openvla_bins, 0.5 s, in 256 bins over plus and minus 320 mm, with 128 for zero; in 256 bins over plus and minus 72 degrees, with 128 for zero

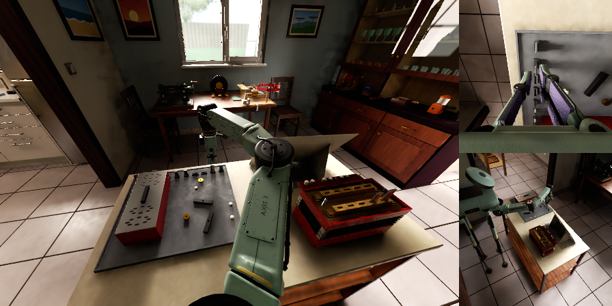R -90 32 772, 0 82 58, 21 57 -80, 14. Base. Camera 571, 0 -82 -58

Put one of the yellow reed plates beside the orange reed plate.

128 140 136 128 129 129 30 128 128 128
